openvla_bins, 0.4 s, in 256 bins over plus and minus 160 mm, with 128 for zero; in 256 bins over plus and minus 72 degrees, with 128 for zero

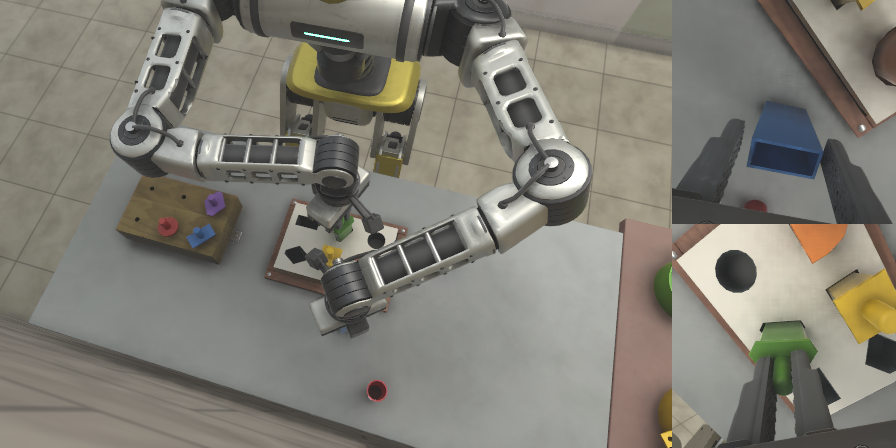R 8 -10 857, 3 37 93, -61 74 -28, 13. L 22 164 819, 3 37 93, 92 -37 12, 57. Base. Camera 895, -3 -37 -93

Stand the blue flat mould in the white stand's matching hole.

128 127 125 128 128 128 62 128 128 128 128 128 128 95 128 128 128
